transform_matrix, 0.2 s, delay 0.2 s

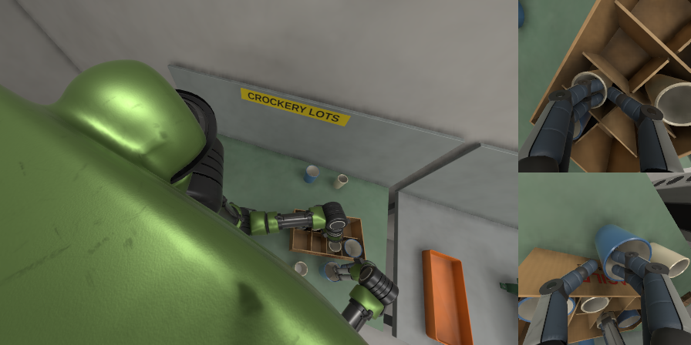R 316 -199 91, -17 25 -95, -89 38 26, 19, tips 0 -19 145, 12 17 146, -12 17 147. L 398 -43 90, 22 20 -95, -30 -92 -26, 1, tips 0 10 144, 12 -8 146, -12 -8 146. Base. Camera 77 46 921, 33 34 -88, 72 -70 0
right matrix: -0.430 -0.887 -0.167 0.316 -0.889 0.384 0.250 -0.199 -0.158 0.256 -0.954 0.091; gripper: 0.019; thumb: 0.000 -0.019 0.145; index: 0.012 0.017 0.146; middle: -0.012 0.017 0.147
left matrix: 0.928 -0.300 0.223 0.398 -0.344 -0.917 0.200 -0.043 0.145 -0.262 -0.954 0.090; gripper: 0.001; thumb: 0.000 0.010 0.144; index: 0.012 -0.008 0.146; middle: -0.012 -0.008 0.146
base: 0.000 0.000 0.000

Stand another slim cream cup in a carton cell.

right gripper: 0.010; thumb: 0.000 -0.015 0.145; index: 0.012 0.013 0.147; middle: -0.012 0.013 0.147
left matrix: 0.927 -0.300 0.224 0.398 -0.345 -0.917 0.200 -0.043 0.145 -0.263 -0.954 0.088; gripper: 0.000; thumb: 0.000 0.008 0.143; index: 0.012 -0.006 0.145; middle: -0.012 -0.006 0.145
